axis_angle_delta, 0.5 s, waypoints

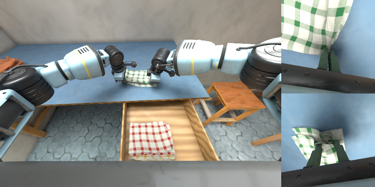R 652 -73 824, 33 9 -94, -94 6 -33, 34. L 646 106 817, 16 -8 -98, -98 5 -17, 4. Base. Head 0 52. Camera 206 0 1251, 62 0 -78, 0 -100 0

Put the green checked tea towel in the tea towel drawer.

right position: -2.0 0.0 1.4; rotation: 0.04 1.00 0.00 10.3; gripper: 5.0
left position: -0.1 0.2 -0.4; rotation: 0.53 0.73 -0.44 0.8; gripper: 0.6
base: 0.0 0.0 0.0
head: -0.1 -0.1
